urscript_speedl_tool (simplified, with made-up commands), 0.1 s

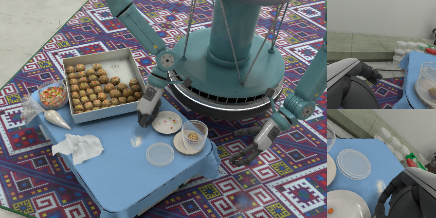R -33 823 731, -1 100 1, -60 1 -80, 0, tips 18 37 106, 19 53 108, 6 44 70. L 236 814 633, -73 66 19, 25 0 97, 95, tips 15 8 124, 21 -102 125, 4 -102 126. Camera 851, 1 72 70, 100 -2 0

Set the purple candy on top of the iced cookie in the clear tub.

right: speedl(in_tool([0.086, 0.004, -0.012, 0.04, 0.03, -0.16]), a=5)
right: rq_move(255)
right: set_thumb([0.000, 0.000, 0.000])
right: set_index([0.000, 0.000, 0.000])
right: set_middle([0.000, 0.000, 0.000])
left: speedl(in_tool([0.000, 0.000, 0.000, 0.00, 0.00, 0.00]), a=5)
left: rq_move(2)
left: set_thumb([0.000, 0.000, 0.000])
left: set_index([0.000, 0.000, 0.000])
left: set_middle([0.000, 0.000, 0.000])
